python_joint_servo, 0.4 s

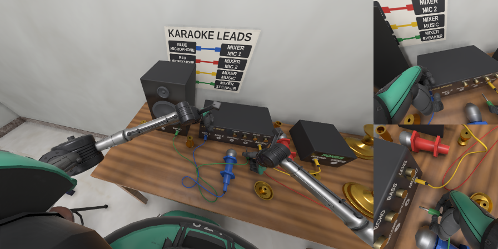R joints 19 46 -43 111 29 -78 152, 447 -182 33, 42 55 -72, -2 -79 -61, 3, tips 18 33 107, 18 58 108, 7 45 63, -10 43 56, -22 42 51. L joints 42 34 -57 108 27 -59 78, 508 -1 153, 5 -52 -86, -100 -9 0, 15, tips 17 -26 106, 17 -68 108, 7 -44 74, -10 -41 66, -22 -39 59. Torso joints 320. Base. Head 14 45. Camera 102 20 594, 65 17 -74, 24 -97 -1
right.servo_j([0.336, 0.801, -0.753, 1.937, 0.507, -1.357, 2.659])
right.gripper.move(0.003)
right.move_thumb(0.018, 0.033, 0.107)
right.move_index(0.018, 0.058, 0.108)
right.move_middle(0.007, 0.045, 0.063)
right.move_ring(-0.010, 0.043, 0.056)
right.move_little(-0.022, 0.042, 0.051)
left.servo_j([0.737, 0.601, -0.996, 1.879, 0.475, -1.027, 1.369])
left.gripper.move(0.015)
left.move_thumb(0.017, -0.026, 0.106)
left.move_index(0.017, -0.068, 0.108)
left.move_middle(0.007, -0.044, 0.074)
left.move_ring(-0.010, -0.041, 0.066)
left.move_little(-0.022, -0.039, 0.059)
torso.move(0.320)
base.move(0.000, 0.000, 0.000)
head.move(0.244, 0.786)

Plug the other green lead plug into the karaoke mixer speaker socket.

right.servo_j([0.404, 0.737, -0.754, 1.824, 0.539, -1.369, 2.595])
right.gripper.move(0.000)
right.move_thumb(0.018, 0.036, 0.105)
right.move_index(0.020, 0.052, 0.105)
right.move_ring(-0.011, 0.043, 0.056)
right.move_little(-0.021, 0.041, 0.052)
left.servo_j([0.736, 0.601, -0.996, 1.880, 0.475, -1.027, 1.369])
left.move_thumb(0.017, -0.027, 0.106)
left.move_little(-0.021, -0.039, 0.059)
